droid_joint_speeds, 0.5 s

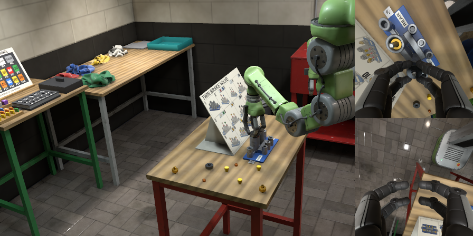R joints 58 -34 78 68 122 145 -43, 266 -491 127, 0 0 -100, -29 96 0, 16, tips 19 -16 131, 18 16 131, -18 16 131, -18 -17 131. L joints -36 -7 49 71 120 148 120, 417 -47 100, 0 0 -100, -80 59 0, 6, tips 19 12 145, 18 -11 144, -18 -12 145, -18 13 145. Torso joints 810. Base. Camera -116 1402 882, 49 -77 -41, -86 -50 -9

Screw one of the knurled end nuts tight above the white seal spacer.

[0.00, 0.00, 0.00, 0.00, 0.00, 0.00, 0.00, 0.87, 0.000, 0.000, 0.000, 0.000, 0.000, 0.000, 0.000, 0.000, 0.000, 0.000, 0.000, 0.000, 0.00, -0.14, 0.32, -0.29, 0.16, -0.20, -1.93, 1.00, 0.000, 0.000, 0.000, 0.000, 0.000, 0.000, 0.000, 0.000, 0.000, 0.000, 0.000, 0.000, 0.000, 0.000, 0.000, 0.000]
